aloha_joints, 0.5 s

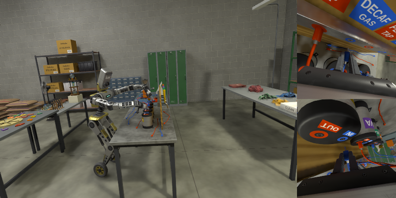R joints 78 20 -68 42 -59 60 -65, 669 -65 958, 28 82 -50, -94 33 0, 15. L joints 103 17 -97 53 -91 62 -121, 696 114 1021, 56 -15 -82, 25 -91 34, 15. Torso joints 349. Base. Camera 1360 -1930 1500, -33 92 -21, 94 32 -7
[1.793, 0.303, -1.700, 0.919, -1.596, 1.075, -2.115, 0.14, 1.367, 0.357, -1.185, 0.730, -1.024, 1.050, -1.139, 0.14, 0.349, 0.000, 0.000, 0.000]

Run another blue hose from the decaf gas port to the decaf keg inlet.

[1.795, 0.279, -1.686, 0.846, -1.575, 1.090, -2.171, 0.00, 1.346, 0.385, -1.181, 0.757, -1.021, 1.047, -1.150, 0.00, 0.349, 0.000, 0.000, 0.000]
